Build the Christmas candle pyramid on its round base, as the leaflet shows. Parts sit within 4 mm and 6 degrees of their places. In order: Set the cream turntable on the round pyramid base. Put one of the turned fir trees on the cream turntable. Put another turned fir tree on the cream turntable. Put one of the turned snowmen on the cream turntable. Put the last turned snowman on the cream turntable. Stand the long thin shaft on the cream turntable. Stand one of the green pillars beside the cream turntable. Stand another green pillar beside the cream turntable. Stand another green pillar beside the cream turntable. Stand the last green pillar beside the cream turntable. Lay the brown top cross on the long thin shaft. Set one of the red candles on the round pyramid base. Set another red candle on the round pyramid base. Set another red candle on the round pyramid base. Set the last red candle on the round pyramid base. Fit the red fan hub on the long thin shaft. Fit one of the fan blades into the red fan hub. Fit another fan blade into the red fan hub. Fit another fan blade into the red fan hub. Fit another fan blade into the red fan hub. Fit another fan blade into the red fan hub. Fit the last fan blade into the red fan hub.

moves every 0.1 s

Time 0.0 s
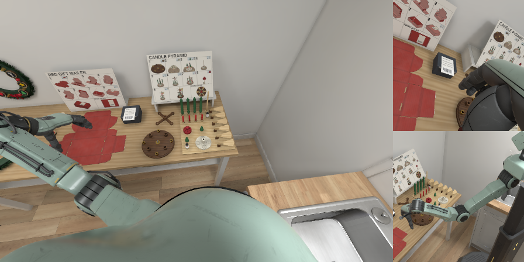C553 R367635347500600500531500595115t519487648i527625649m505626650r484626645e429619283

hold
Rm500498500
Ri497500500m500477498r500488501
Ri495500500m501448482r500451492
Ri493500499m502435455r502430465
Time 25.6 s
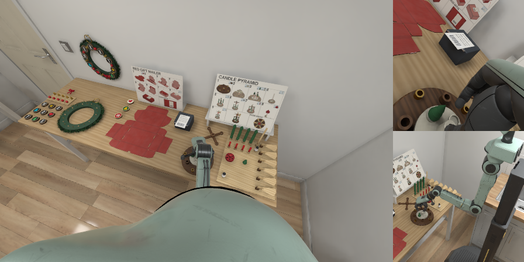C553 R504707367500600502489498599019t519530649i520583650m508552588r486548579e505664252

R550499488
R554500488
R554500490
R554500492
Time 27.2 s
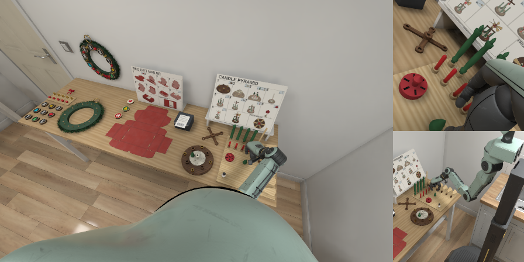C553 R581709361500600500489500599022t519528649i520584650m508552590r486548579e529658270

hold
R498502497
R496506496
R497512497
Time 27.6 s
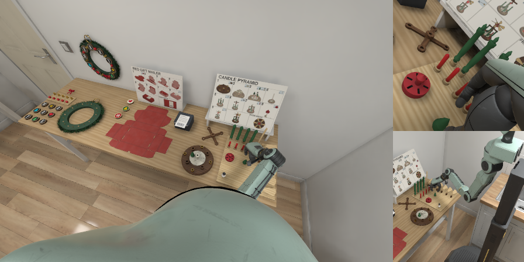C553 R579711360500600500489500599022t519528649i520584650m508552590r486548579e528658269

R499516499
R500518500
R500518500t500503500i500499500
R500518500t500506500i500495500
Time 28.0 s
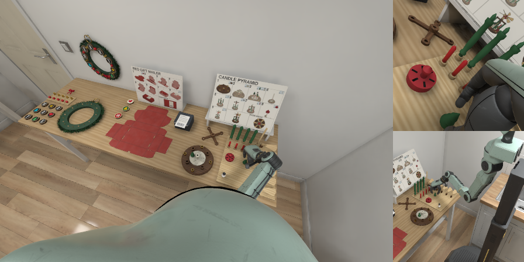C553 R579719359500600500489500599020t519529649i520584650m508552590r486548579e528658269

R500517500
R500510500t500505500i500495500
R500503500t500504500i501495500
Rt500504500i501495500
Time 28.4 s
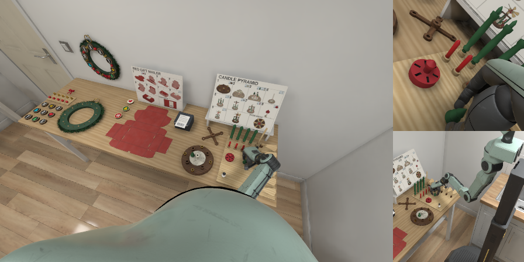C553 R579723360500600500489500599011t519535649i521578650m508552590r486548579e528658269

Rt500504500i501495500
Rt500504500i500495500
Rt500502499i500498499
Rt501506498i501494498m500500498r500500498
R500499500t501509497i502491497m500499496r500500496
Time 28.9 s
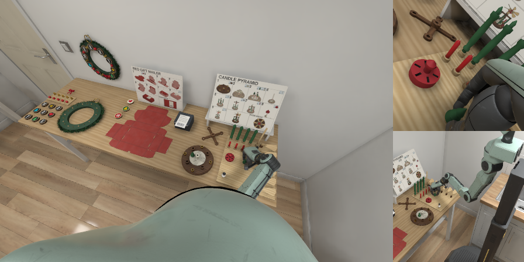C553 R579723360500600500489500599008t519537649i521575650m508552589r486548579e528658269

R500493500t501510497
R500488500i501491498m500500496r500500496
R500491500m500500496r500500497
Ri501490497m500500496r500501497
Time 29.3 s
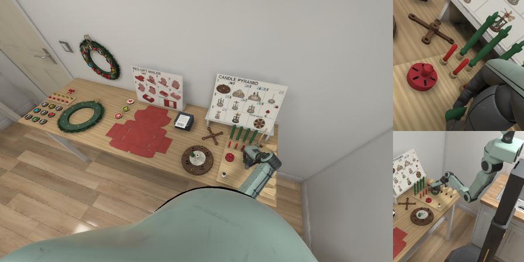C553 R579719360500600500489500599006t520538648i521575650m508552584r486548574e528659269

Rm500500496r500501497
hold
R498499500m500500496r500501497
R487496497
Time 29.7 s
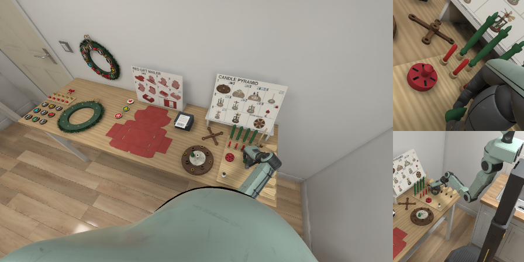C553 R579719359500600500489500599006t520538648i521574650m508552580r486550571e527659269

R474494495
R461492494501500500500m500501498r500501498
R452489495
R448489496
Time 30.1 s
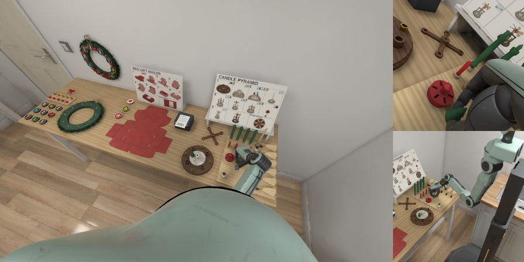C553 R563715357500600501489499599007t520538648i521574650m508553577r486551568e517662261

R447490498501499500500m500502499r500501499
R448491500
R448491503501500501500
R447493505
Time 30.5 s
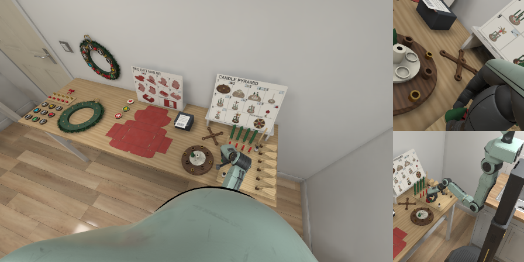C553 R540711358501600502489498599008t520538648i521574650m508554576r486552567e508664252

R447495507
R449498509501500501500
R453503510
R465510508501499501500
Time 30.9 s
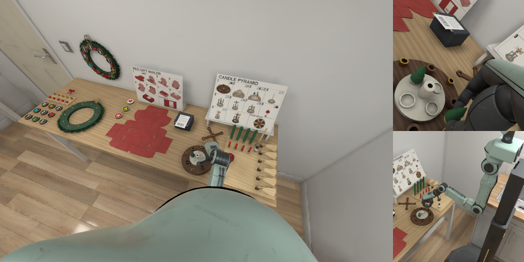C553 R518710361501600502489498599008t520538648i521574650m508554576r486552567e505664248

R479514506
R491510503
hold
hold
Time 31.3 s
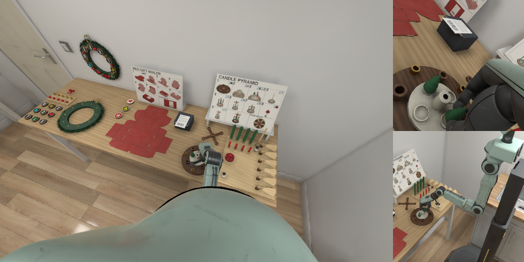C553 R512714363500600503488497599008t520538648i521574650m508554576r486552567e505664247

hold
hold
R500501500
R500502500499500500500
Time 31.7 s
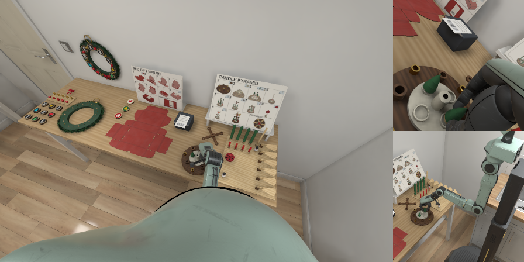C553 R512714363500600503488497599008t520538648i521574650m508554576r486552567e505664247

R500503500
R500502501
R500503500
R500503500
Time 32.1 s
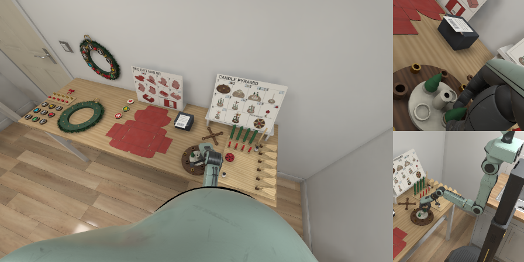C553 R512716363500600502488498599008t520538648i521574650m508554576r486552567e505664248

R500503500
R500503500
R500503500
hold
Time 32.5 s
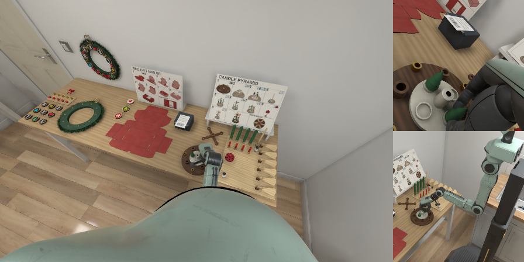C553 R512717363500600502488498599008t520538648i521574650m508554576r486552567e505664248

hold
R500499500t501507498i501493498
Rt500502500i500498500
R500499500t500499500i500501500
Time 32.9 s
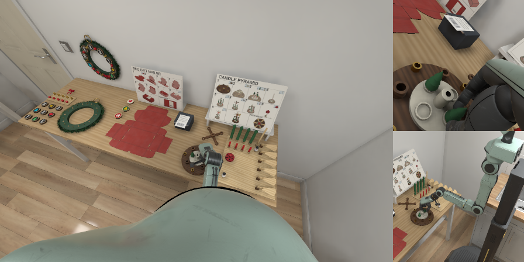C553 R512717363500600502488498599009t519537648i521575650m508554576r486552567e505664248

hold
Rt500499500i500501500
Rt500499500i500501500
Rt500497500i499503500
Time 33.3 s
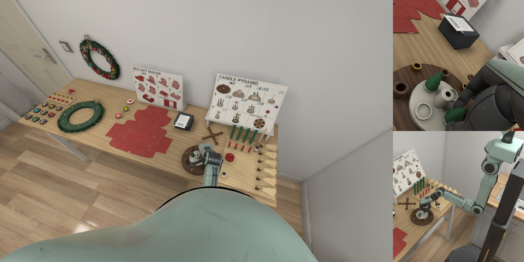C553 R512716363500600502488498599011t519535648i521577650m508554576r486552567e505664248

R500499500t500496500i499504500
R500493500m500498503r500498504
R500485500t500498500i500502500m500499507r500497507
R500480500t500499500i500502500r500497509
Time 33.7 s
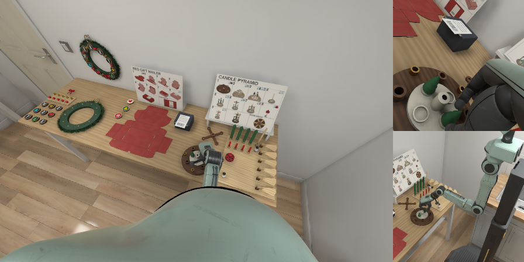C553 R512712363500600502488498599016t519532648i520581650m509553580r486549572e505664248

R502479499t500499500m499500509r500499507
R510486497499498500500t500497500i499503500r500500505
R521495494499496500500m500499505r500500503
R532499489499494500500m500500503
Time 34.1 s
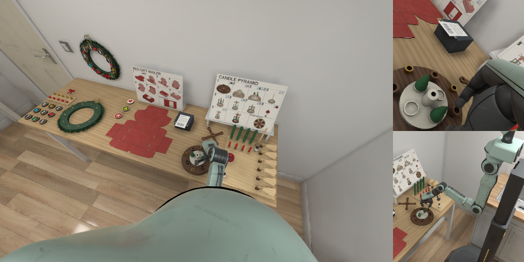C553 R519707361500600502484498599020t519529648i520584650m508552588r486549579e506664249

R539499482499493500500r500500501
R540499476499492500500
R537501472499491500500m500500501
R534502469499491499500
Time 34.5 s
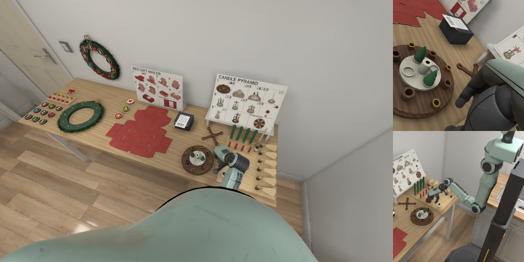C553 R535707350499600501471499596020t519529648i520584650m508552589r486549579e506664249

R530503468499492499500
R522505473498494500500
R513506480498496500500
R506505490499498499500
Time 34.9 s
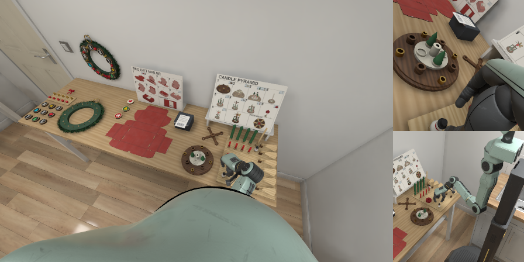C553 R544709339499600500464499593020t519529648i520584650m508552589r486549579e506664247

R502502497499499499500
hold
hold
R497503499
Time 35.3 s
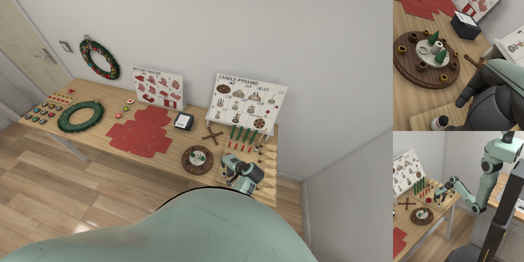C553 R544709339500600500463500593020t519529648i520584650m508552589r486549579e506664247

R496507497
R497511497
R499514499t500501500i500497500
R500516500t501504500i501494500
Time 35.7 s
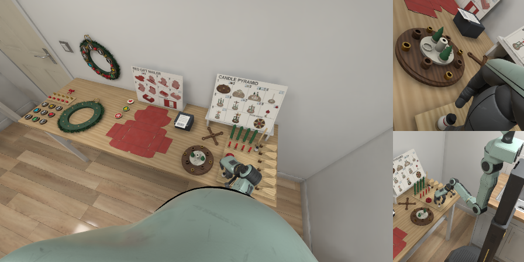C553 R543715338500600500463500593019t519529648i520583650m508552589r486549579e505664246

R500516500
R500509500i501494500
R500503500t500503500i500494500
Ri501494500
